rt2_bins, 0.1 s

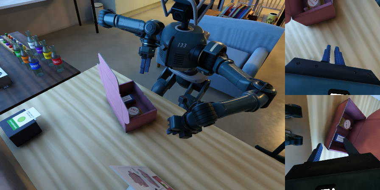R 339 -3 164, 42 19 -89, 82 35 46, 68. L 499 311 101, -1 -44 -90, -74 61 -29, 14. Base. Camera 870 500 671, -53 -51 -68, -71 71 2

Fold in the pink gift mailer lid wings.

0 137 116 133 144 129 109 97 132 124 134 119 133 145 255 128 128 128
